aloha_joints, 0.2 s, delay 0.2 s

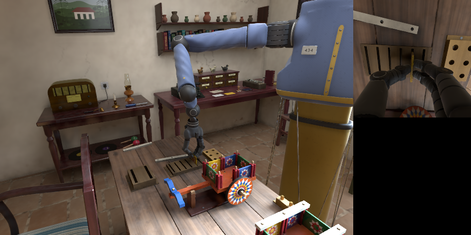R joints 87 65 -123 114 -58 -15 -23, 561 -451 68, 0 0 -100, -92 38 0, 0, tips 0 -12 176, 15 11 178, -15 11 178. Torso joints 917. Base. Camera 1353 223 676, -66 -67 -34, -70 71 -4
[1.524, 1.137, -2.139, 1.988, -1.011, -0.257, -0.394, 0.00, 0.000, -0.012, 0.176, 0.015, 0.011, 0.178, -0.015, 0.011, 0.178, 0.917, 0.000, 0.000, 0.000]

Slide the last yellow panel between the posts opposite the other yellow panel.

[1.614, 1.173, -2.126, 2.052, -1.100, -0.221, -0.355, 0.00, 0.000, -0.002, 0.172, 0.015, 0.003, 0.175, -0.015, 0.002, 0.175, 0.917, 0.000, 0.000, 0.000]
